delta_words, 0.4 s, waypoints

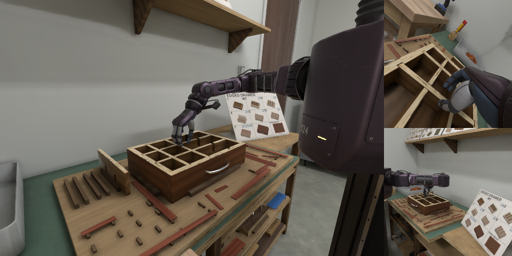R -26 201 590, -2 100 -2, -73 -2 -68, 27, tips 12 20 104, 20 59 106, 5 58 105, -9 34 51, -18 34 46. Base. Camera 322, 0 25 97, 100 0 0

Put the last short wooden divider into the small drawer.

R up 11 tipaway 0 close 1t500501500i500499500m500500500r500500504l500500502 B500500500
